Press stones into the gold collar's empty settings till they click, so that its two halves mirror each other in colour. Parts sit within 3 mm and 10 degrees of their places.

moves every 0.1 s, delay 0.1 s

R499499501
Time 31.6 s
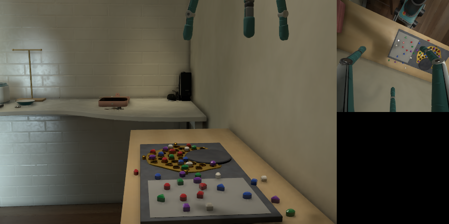C510 R531494401500600500506500600175t500404700i583548700m417548700e491434319

B499504500
B498516500
B496531500
B494546499
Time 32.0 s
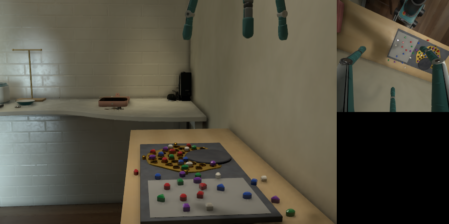C510 R531494404500600501506499600175t500404700i583548700m417548700e491434326

B493555499
B492560499
B492558499
B493551499
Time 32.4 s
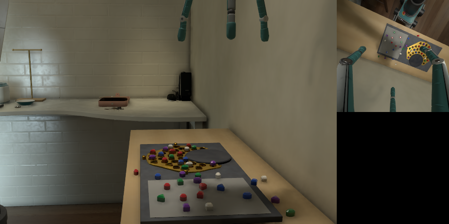C510 R529494432500600500506500600175t500404700i583548700m417548700e490433352

B494540500
B496526500
B498511500
hold
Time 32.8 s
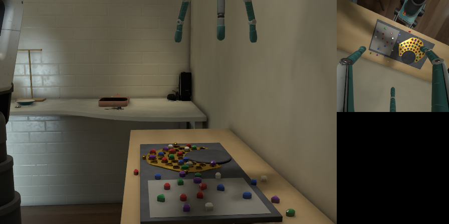C510 R528494445500600499506501600175t500404700i583548700m417548700e487434361

hold
hold
hold
hold
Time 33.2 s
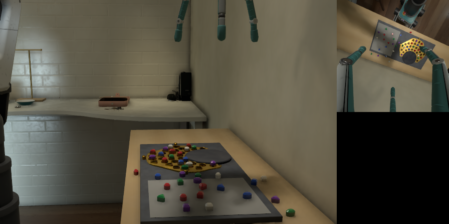C510 R528494441500600501506499600175t500404700i583548700m417548700e487434360

hold
hold
hold
hold
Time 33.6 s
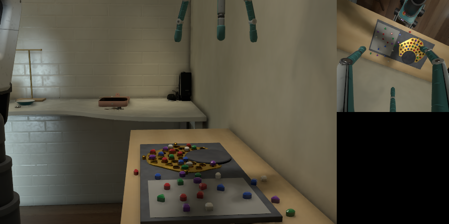C510 R528494443500600500506500600175t500404700i583548700m417548700e488434362

hold
R499500501 B500500500
R499504502500502500500
R498511502499507500500e503510499
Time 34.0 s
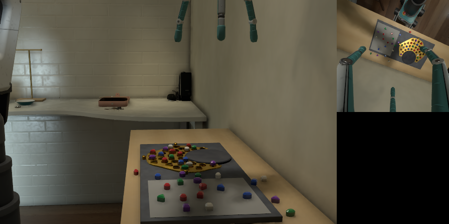C510 R528494443500600500506500600175t500404700i583548700m417548700e488434361

R497522502498512500500e505518498
R496532502498518500500e507525498
R494542503498523499500e508533497
R491549504498527499500
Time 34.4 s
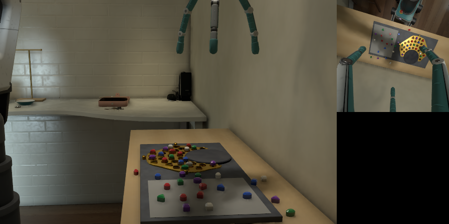C510 R527502443499600499521502598175t500404700i583548700m417548700e489438362

R487554506498530499500e508544498
R483556507499532499500e507549498
R479557509500533499500e505554496
R477555509501533498500e502550496
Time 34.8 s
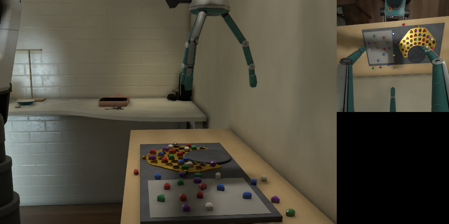C510 R522523445499600497558503582175t500404700i583548700m417548700e493456361

R475550510501531498500e500546496
R475544510502529499500e498542497
R477537510502525500500e497537497
R480529509502521500500e497531498
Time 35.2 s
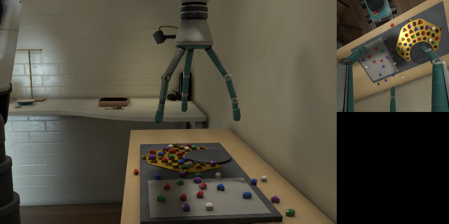C510 R514539448500600498582501557175t500404700i583548700m417548700e492471360

R484520507502516500500e497523498
R489512505501510500500
hold
hold
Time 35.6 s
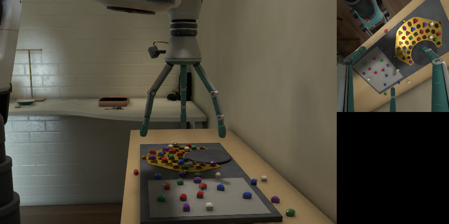C510 R510545450500600500590500544175t500404700i583548700m417548700e492476360

hold
hold
hold
hold
R499498502
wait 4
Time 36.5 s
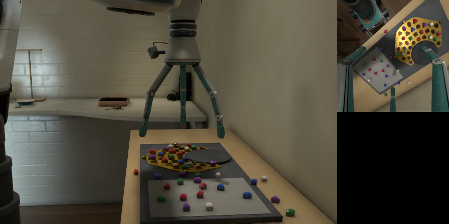C510 R510544450500600500590500544175t500404700i583548700m417548700e492476361

R498498499t500506500i495497500m505497500
R498498495t500512500i490494500m510494500
R499499490t500512500i490494500m510494500
R499502486t500511500i491495500m509495500
R499504483t500511500i490495500m510495500
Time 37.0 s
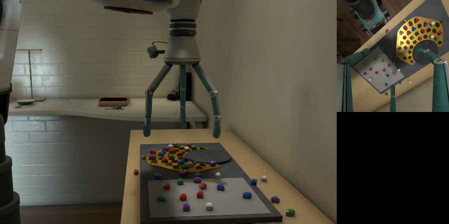C510 R510544447500600500590500544151t500419700i571541700m429541700e491476358

R498505483500501500500t500511500i491495500m509495500
R499506482t500511500i491495500m509494500
R498507483t500511500i491494500m509494500
R499507482t500511500i491494500m510494500
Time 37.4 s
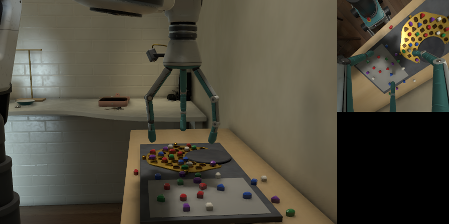C510 R510546442500600500590500544125t500432700i560535700m440534700e489477353

R499507483t500511500i490494500m510495500
R499508482t500511500i490495500m510495500
R499508483t500511500i490495500m510494500
R499509483500501500500t500512500i490494500m510494500
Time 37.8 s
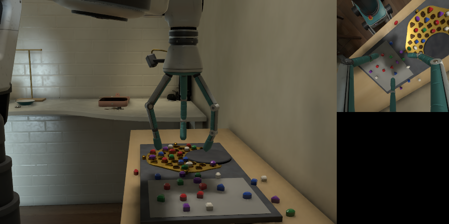C510 R510550435500600500590500544092t500449700i546527700m455526700e485479346

R499509483t500512500i490494500m510494500
R498509483t500512500i490494500m510494500
R498509482t500512500i489494500m511494500
R498510482t500513500i489494500m511494500
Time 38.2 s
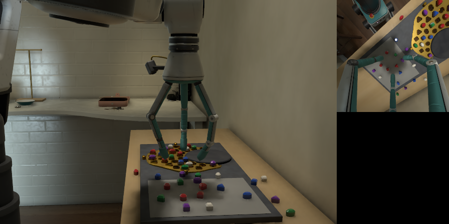C510 R510553428500600501590500543061t500465700i533519700m468519700e481481341

R499511482t500513500i489494500m511494500
R499511483t500512500i489494500m511494500
R499511483499501499500t500506500i490494500m510494500
R499511483t500504500i495497500m505497500
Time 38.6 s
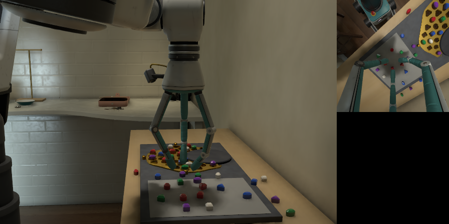C510 R510557423500600500590500543032t500480700i520512700m480512700e478482337

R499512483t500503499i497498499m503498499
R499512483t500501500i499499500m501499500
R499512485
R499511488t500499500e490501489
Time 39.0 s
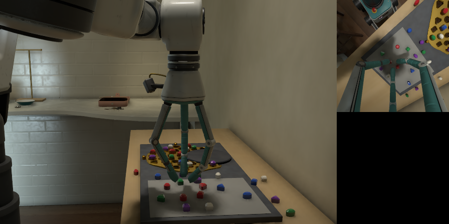C510 R510561417500600500591500542023t500483700i516509700m484509700e474484333

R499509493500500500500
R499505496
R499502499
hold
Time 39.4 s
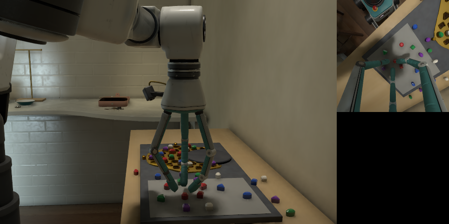C510 R510564414500600500591500542023t500482699i516509700m485509700e472484331

hold
hold
R505496512
R511495523
R516497532
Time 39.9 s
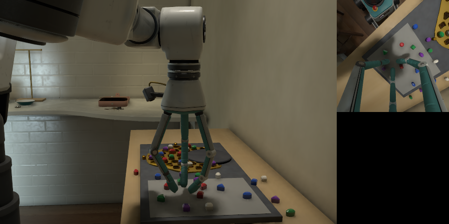C510 R510564414500600500591500542023t500482699i516509700m485509700e472484331

R516501533
R511502524
hold
R501499505
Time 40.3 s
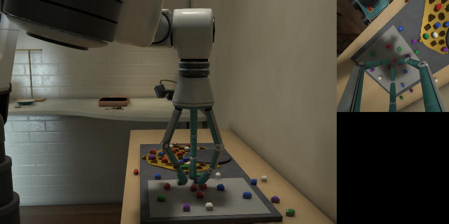C510 R515564424500600500591500542023t500482699i516509700m485509700e479486340

hold
hold
hold
R499500501500499500500
R499503501500498500500
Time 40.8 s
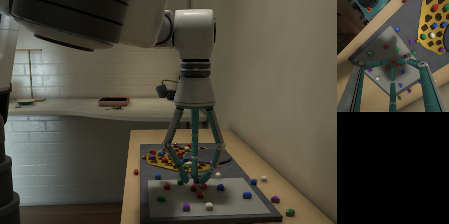C510 R516564425500600500591500542023t500482699i516509700m485509700e480486341

R499505501500497500500
R499506501500496500500
R499506501500496500500
R499506501500495500500
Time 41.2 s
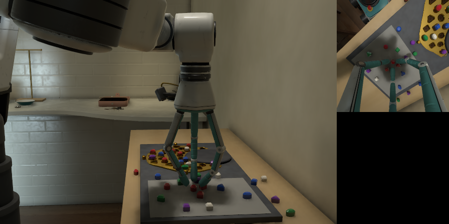C510 R516566425500600500589500545023t500482699i516509700m485509700e480487341

R499506501500495500500
R499506501500495500500
R499506501500496500500
R499506501500496500500
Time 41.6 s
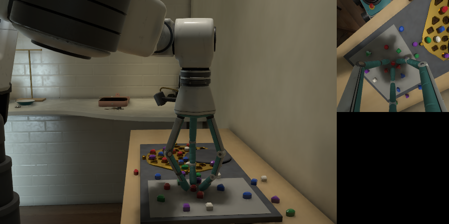C510 R515569425500600500586500551023t500482699i516509700m485509700e479488341

R499506501500496500500
R499507501500496500500
R499499501500501500500m500501500
Rm500502500
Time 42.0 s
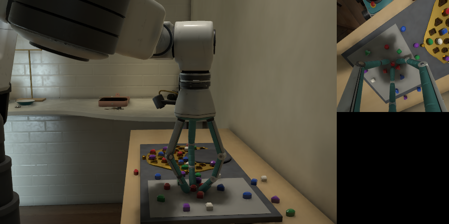C510 R516569426500600501584500554023t500482699i515508699m484507699e479488342

hold
Ri500501500m500502500
Rm500501500
hold
R499498501499499500500m500499500
R499497501499496500500
